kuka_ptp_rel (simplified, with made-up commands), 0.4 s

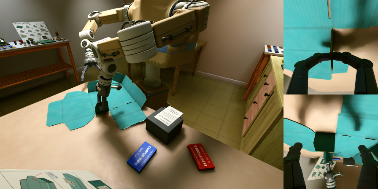R joints 79 55 -109 110 -30 6 -37, 357 -166 74, 9 66 -75, -100 8 -5, 126, tips 0 -75 146, 0 74 147. L joints 82 19 -103 101 -65 -25 76, 400 115 42, 26 -13 -96, 5 99 -13, 0, tips 0 10 130, 0 -4 130. Torso joints 547. Base. Camera 485 678 465, -43 -72 -54, -87 50 2

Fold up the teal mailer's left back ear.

R: PTP_REL {A1 -7.85, A2 -4.66, A3 -0.76, A4 -13.77, A5 8.45, A6 12.17, A7 -9.14}
L: PTP_REL {A1 0.03, A2 0.01, A3 0.01, A4 0.13, A5 -0.07, A6 -0.04, A7 0.12}
